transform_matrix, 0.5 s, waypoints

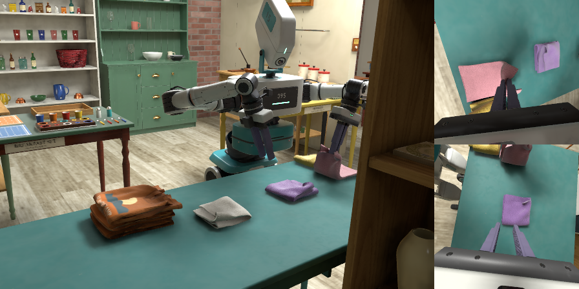R 441 -329 922, 9 31 -95, 100 -1 9, 36. L 456 4 884, 1 -34 -94, 0 -94 34, 5. Base. Camera 1424 -1207 1350, -79 54 -29, 56 83 2
right matrix: -0.017 0.996 0.089 0.441 0.950 -0.012 0.312 -0.329 0.312 0.090 -0.946 0.922; gripper: 0.036
left matrix: 1.000 -0.005 0.005 0.456 -0.002 -0.939 -0.343 0.004 0.007 0.343 -0.939 0.884; gripper: 0.005
base: 0.000 0.000 0.000

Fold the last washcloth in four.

right matrix: -0.017 0.996 0.089 0.441 0.950 -0.012 0.311 -0.329 0.310 0.090 -0.946 0.922
left matrix: 1.000 0.000 -0.003 0.458 -0.001 -0.866 -0.501 0.051 -0.003 0.501 -0.866 0.873; gripper: 0.004
